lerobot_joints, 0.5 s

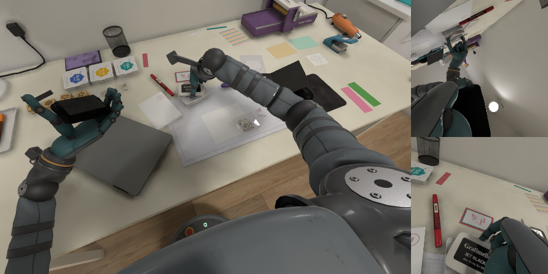R joints 50 35 -48 88 33 -70 63, 579 -162 36, 9 26 -96, 94 -33 0, 39, tips 15 10 124, 15 83 125, 7 44 67, -10 40 59, -21 40 54. L joints 1 31 -6 108 142 -40 97, 460 126 233, 40 -35 85, -33 81 49, 96, tips 15 26 115, 21 -120 116, 4 -120 117, -12 -120 113, -29 -117 92. Torso joints 622. Camera 116 -26 497, 46 -19 -87, -38 -92 0
{"right_j1.pos": 50.3, "right_j2.pos": 35.5, "right_j3.pos": -48.4, "right_j4.pos": 87.9, "right_j5.pos": 33.3, "right_j6.pos": -70.1, "right_j7.pos": 63.4, "right_grip.pos": 40, "right_thumb_x.pos": 14.9, "right_thumb_y.pos": 9.5, "right_thumb_z.pos": 124.3, "right_index_x.pos": 15.3, "right_index_y.pos": 82.6, "right_index_z.pos": 125.5, "right_middle_x.pos": 6.7, "right_middle_y.pos": 44.0, "right_middle_z.pos": 66.9, "right_ring_x.pos": -9.7, "right_ring_y.pos": 40.2, "right_ring_z.pos": 59.3, "right_little_x.pos": -21.2, "right_little_y.pos": 40.1, "right_little_z.pos": 53.6, "left_j1.pos": 1.4, "left_j2.pos": 31.4, "left_j3.pos": -6.1, "left_j4.pos": 107.6, "left_j5.pos": 142.0, "left_j6.pos": -40.4, "left_j7.pos": 96.9, "left_grip.pos": 100, "left_thumb_x.pos": 15.1, "left_thumb_y.pos": 25.7, "left_thumb_z.pos": 115.1, "left_index_x.pos": 20.9, "left_index_y.pos": -119.6, "left_index_z.pos": 115.6, "left_middle_x.pos": 4.0, "left_middle_y.pos": -120.1, "left_middle_z.pos": 117.0, "left_ring_x.pos": -12.1, "left_ring_y.pos": -120.4, "left_ring_z.pos": 113.2, "left_little_x.pos": -28.7, "left_little_y.pos": -116.7, "left_little_z.pos": 92.5, "t1.pos": 622.5}

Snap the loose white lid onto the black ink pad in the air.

{"right_j1.pos": 52.8, "right_j2.pos": 35.9, "right_j3.pos": -46.9, "right_j4.pos": 91.1, "right_j5.pos": 35.8, "right_j6.pos": -74.4, "right_j7.pos": 63.0, "right_grip.pos": 25, "right_thumb_x.pos": 15.2, "right_thumb_y.pos": 23.5, "right_thumb_z.pos": 123.3, "right_index_x.pos": 16.1, "right_index_y.pos": 69.9, "right_index_z.pos": 124.6, "right_middle_x.pos": 6.7, "right_middle_y.pos": 44.6, "right_middle_z.pos": 62.9, "right_ring_x.pos": -10.2, "right_ring_y.pos": 41.5, "right_ring_z.pos": 56.5, "right_little_x.pos": -21.3, "right_little_y.pos": 41.4, "right_little_z.pos": 50.8, "left_j1.pos": 1.4, "left_j2.pos": 31.4, "left_j3.pos": -6.1, "left_j4.pos": 107.7, "left_j5.pos": 142.0, "left_j6.pos": -40.4, "left_j7.pos": 96.9, "left_grip.pos": 100, "left_thumb_x.pos": 15.2, "left_thumb_y.pos": 26.1, "left_thumb_z.pos": 115.5, "left_index_x.pos": 20.8, "left_index_y.pos": -119.5, "left_index_z.pos": 115.7, "left_middle_x.pos": 3.9, "left_middle_y.pos": -120.0, "left_middle_z.pos": 117.1, "left_ring_x.pos": -12.1, "left_ring_y.pos": -120.3, "left_ring_z.pos": 113.2, "left_little_x.pos": -28.6, "left_little_y.pos": -117.1, "left_little_z.pos": 93.1, "t1.pos": 622.5}
